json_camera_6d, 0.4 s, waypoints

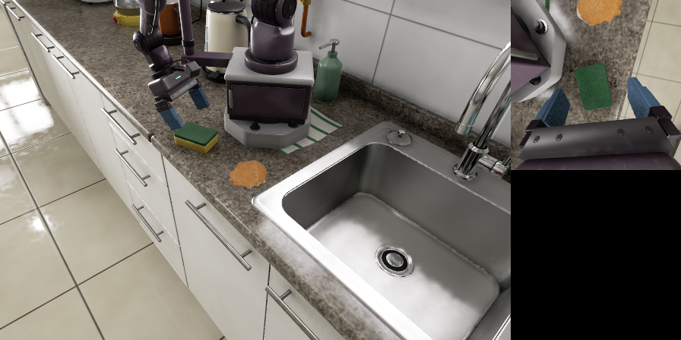R -159 -136 838, 41 82 41, -48 57 -66, 94. Camera 1449, 2 -75 -66
{"arm": {"position": [-0.159, -0.136, 0.838], "rotation": [0.774, -0.072, -0.630, -0.484, 0.575, -0.660], "gripper": 0.094}}

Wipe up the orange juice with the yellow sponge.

{"arm": {"position": [-0.156, -0.135, 0.847], "rotation": [0.791, -0.115, -0.600, -0.431, 0.592, -0.682], "gripper": 0.094}}
